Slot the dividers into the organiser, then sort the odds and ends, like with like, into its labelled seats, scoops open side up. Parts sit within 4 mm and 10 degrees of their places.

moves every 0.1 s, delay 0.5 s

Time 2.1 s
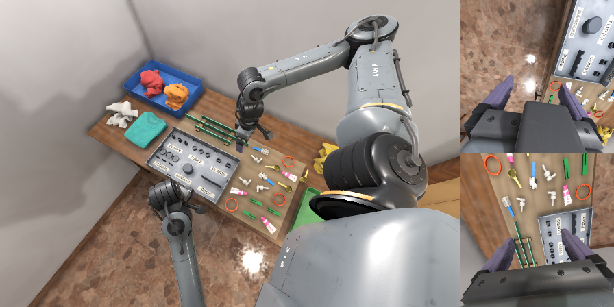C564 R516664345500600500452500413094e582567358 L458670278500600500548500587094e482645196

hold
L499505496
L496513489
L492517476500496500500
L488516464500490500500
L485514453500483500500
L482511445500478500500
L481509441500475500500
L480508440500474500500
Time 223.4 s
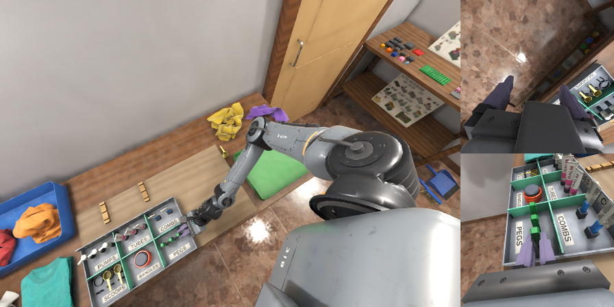C565 R444716252432561459448500586015e528626328 L421691163500600500412500548094e505649144

hold
hold
R502503500
R502500500
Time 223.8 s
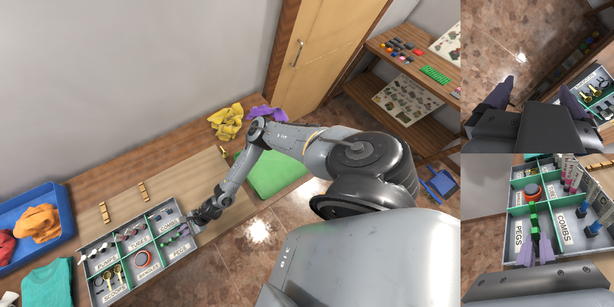C565 R444717252433561459448500586015e528627327 L421691163500600500412500548094e505649144

R502496500
hold
R499498500
hold
hold
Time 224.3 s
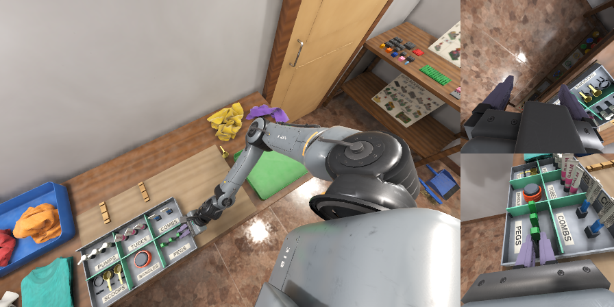C565 R444717252432561459448500586015e528627327 L421691163500600500412500548094e505649144

R499500500
R498500499
R499503499
R500507500
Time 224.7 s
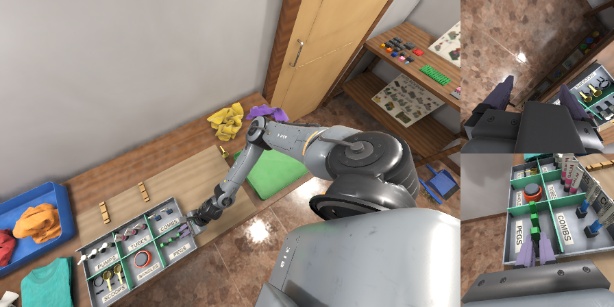C565 R444716252433562459448500586015e528626328 L421691163500600500412500548094e505649144

hold
R501504500
hold
hold
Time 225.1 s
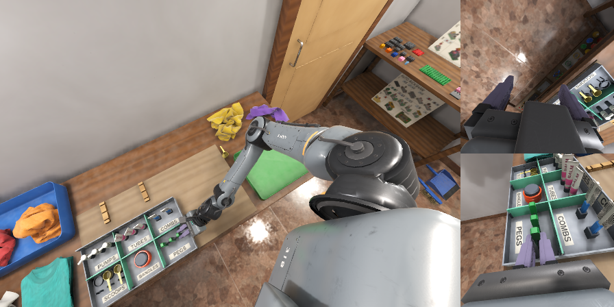C565 R444716252433562459448500586015e527627328 L421691163500600500412500548094e505649144

R501500500
R501496500
hold
hold
hold
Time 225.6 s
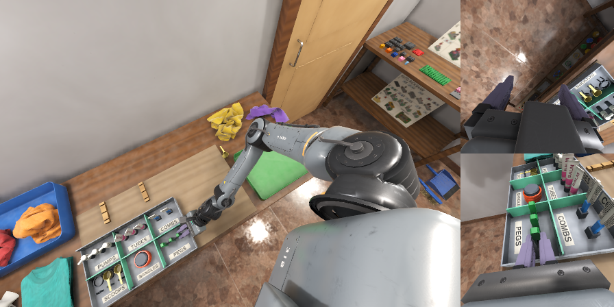C565 R444717252432561459448500585015e527627327 L421691163500600500412500548094e505649144

R501500501500499500500
R502500502
R502503501
R501507500
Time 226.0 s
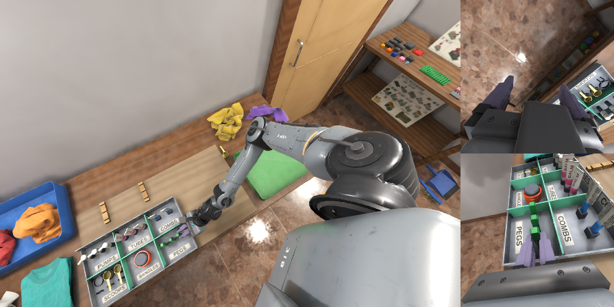C565 R444716252433562459448500586015e527626328 L421691163500600500412500548094e505649144

hold
R500502500
hold
hold
R499501499
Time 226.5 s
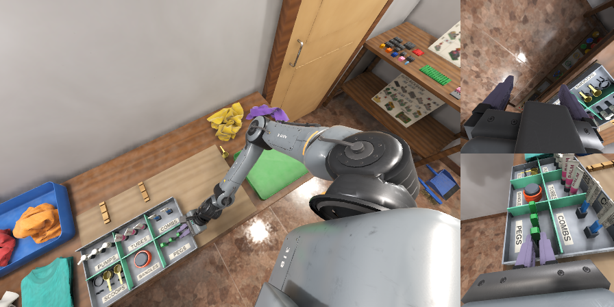C565 R444717252433562458447500585015e528627327 L421691163500600500412500548094e505649144

R497502499500500500510
R497502499500500500509
hold
R497500498
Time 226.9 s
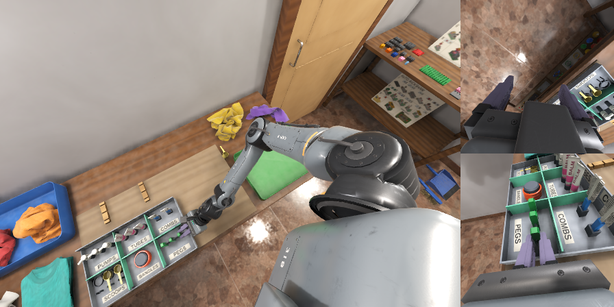C565 R444718252433562458447500585015e528627327 L421691163500600500412500548094e505649144

hold
hold
hold
hold
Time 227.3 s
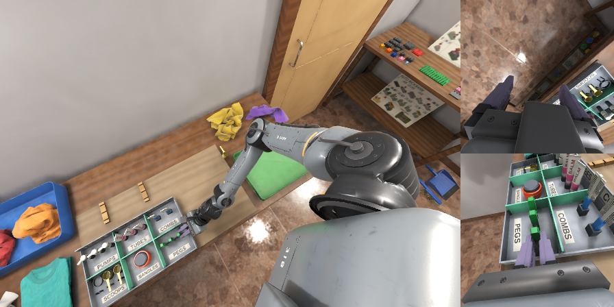C565 R444719252433562458447500585017e527627327 L421691163500600500412500548094e504649144

hold
hold
hold
R508493505
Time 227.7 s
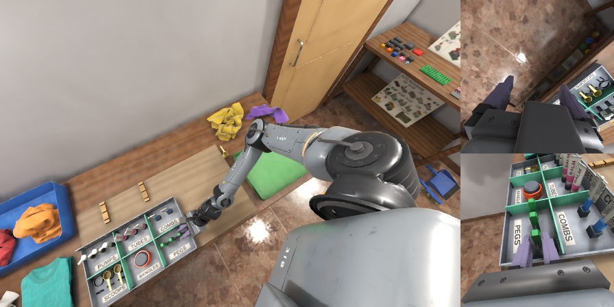C565 R444719252433562458447500585024e527627326 L421691163500600500412500548094e505649145

R515486510
R518485515499501499500
R516487517496503497500
R513491520493507494500
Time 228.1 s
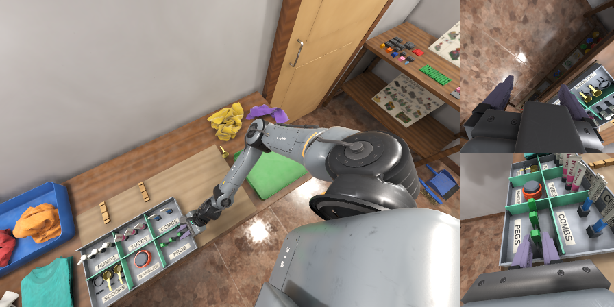C565 R444719252433562458447500585024e527627326 L421691163500600500412500548094e505649144

R512495525490511492500
R511498528485515488500
R511499530481519485500e517489512
R509500531479523483500
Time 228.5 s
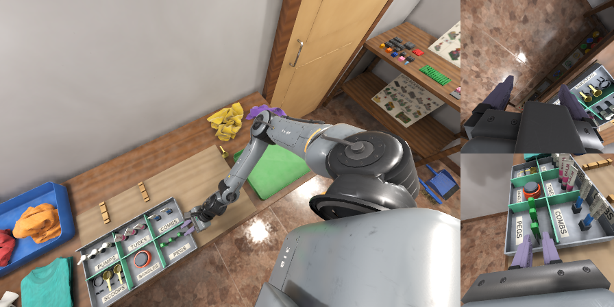C565 R451713258434562458449503586024e533623334 L421691163500600500412500548094e505649145

R509500531479525481500
R510501530478526481500
R510501531478527481500
R509502531479528481500
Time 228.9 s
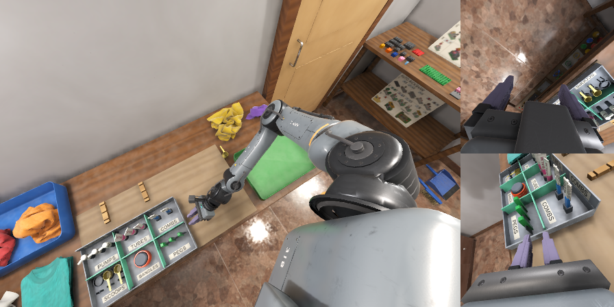C565 R456711270436565460473530591024e542618340 L421691163500600500412500548094e505649145

R508501531479528482500
R509501531480528482500
R509501531480529482500
R509502531480529483500
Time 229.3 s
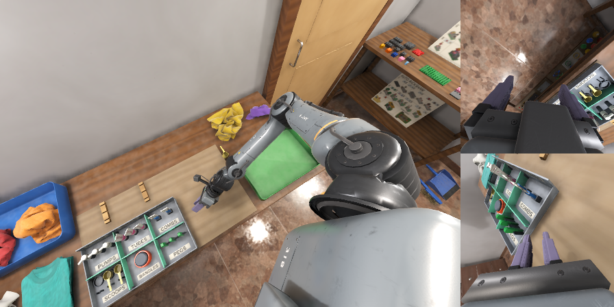C565 R460712283440570462521560577024e550615344 L421691163500600500412500548094e505649145

R509502531481530483500
R508501531482530483500
R508502531482531483500e505493504
R509502532482531484500
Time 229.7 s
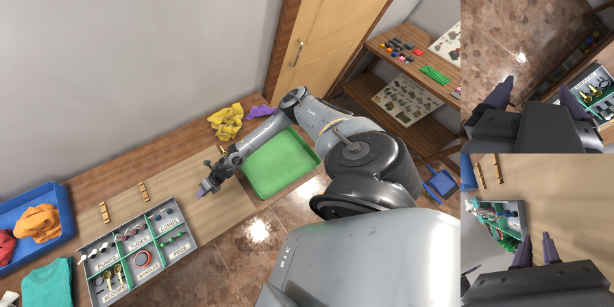C565 R464712297444575465565566537024e556612346 L421691163500600500412500548094e505649145

R509501532483531484500
R509502531483532484500
R508502530484532485500
R508502531485533485500
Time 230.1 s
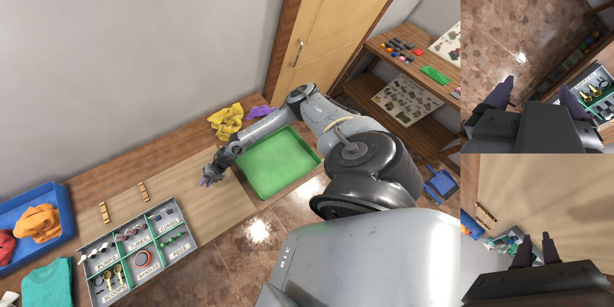C565 R468713311449580468586549484024e560609347 L421691163500600500412500548094e505649145

R509502532485533485500
R509503531485533485500
R508502531485534485500
R508502531486534486500
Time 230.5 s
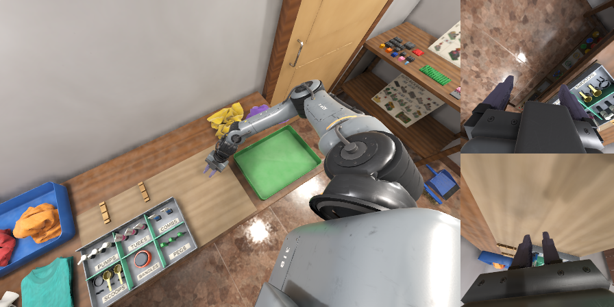C565 R471714325453583471574519435024e562607348 L421691163500600500412500548094e505649145

R509503531487534486500
R509503531488535487500e494500501
R508503530488535487500
R507503528488535487500
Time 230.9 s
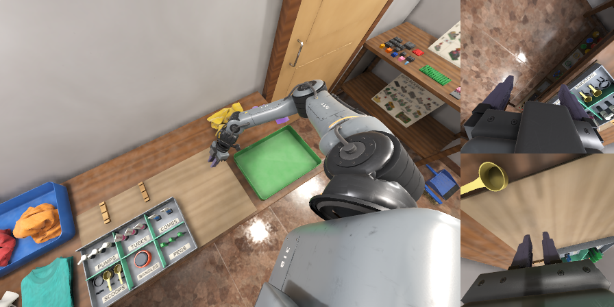C565 R475715339459587474532487406024e563608348 L421691163500600500412500548094e505649145

R507503525489535488500
R507504523491532489500
R506504521493527491500
R504504517495521493500
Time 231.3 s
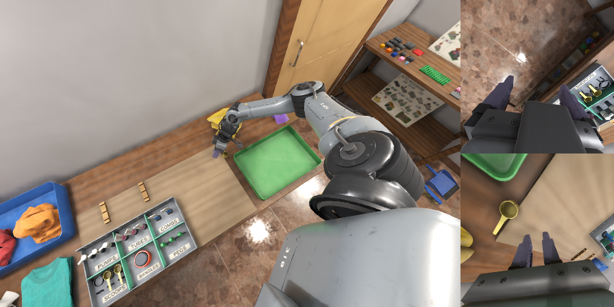C565 R479716353464591477476468408024e560608348 L421691163500600500412500548094e505649145

R504506514496515495500
R502509508498509497500
R501510504
R500507501500501500500
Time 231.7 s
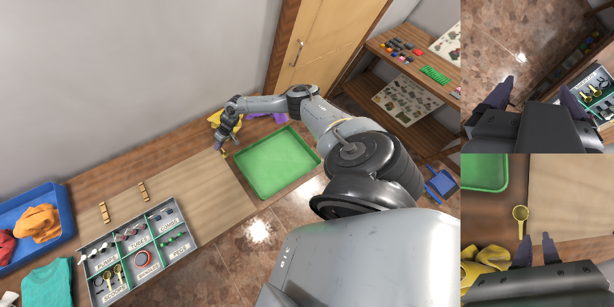C565 R482718363469593480432464436024e557611347 L421691163500600500412500548094e505649145

R500502501
hold
hold
R500505500
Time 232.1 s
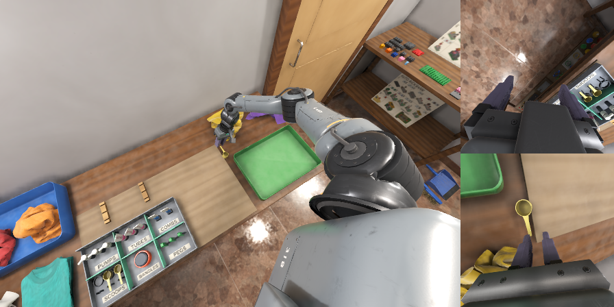C565 R483721367471594481421465449024e553613345 L421691163500600500412500548094e505649145

R500509500501500499500
R500510499
R500510500
R501509501
R500506500
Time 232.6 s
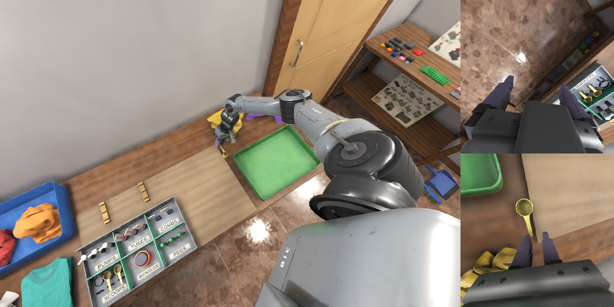C565 R483722368471594481421465450024e552614345 L421691163500600500412500548094e505649145

R500503500
hold
hold
R500500500500500500476
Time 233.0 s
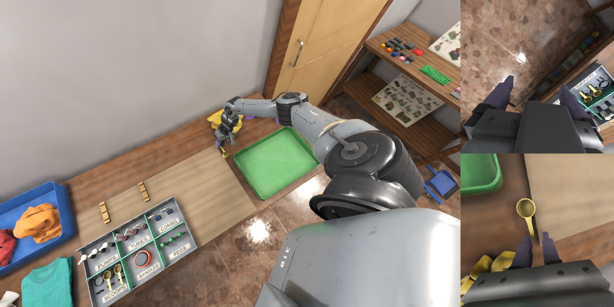C565 R483726368472594482421466449024e549616343 L421691163500600500412500548094e505649145

hold
hold
hold
hold
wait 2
